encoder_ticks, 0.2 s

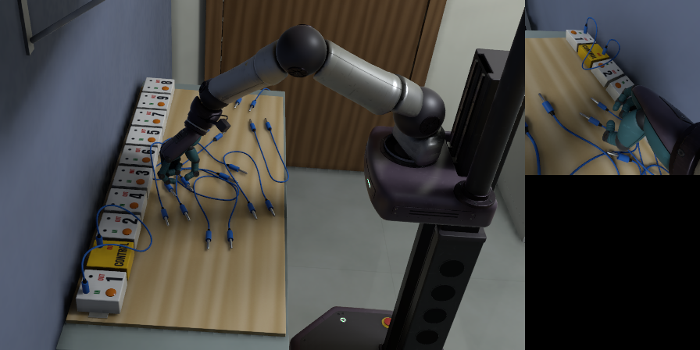R joints -18 60 -43 93 -82 -59 79, 601 3 89, -10 17 -98, 87 49 0, 11, tips 17 29 106, 17 65 107, 7 44 74, -10 40 66, -21 39 59. Torso joints 790. Base. Camera 439 1262 1111, -2 -79 -61, -100 -3 7
1844,2728,1556,3109,1113,1371,2948,11,17,29,106,17,65,107,7,44,74,-10,40,66,-21,39,59,790,0,0,2048

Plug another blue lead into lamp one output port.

1857,2740,1569,3104,1123,1361,2955,11,17,29,106,17,66,107,6,43,73,-10,40,65,-21,39,59,790,0,0,2048
